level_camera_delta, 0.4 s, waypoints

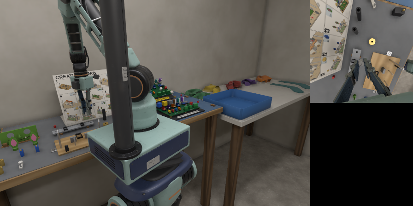R -367 348 913, -1 100 1, 89 1 -46, 18. Base. Camera 448, -1 33 94, 100 3 0

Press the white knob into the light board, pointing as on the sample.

R650500546499547499482 B500500500
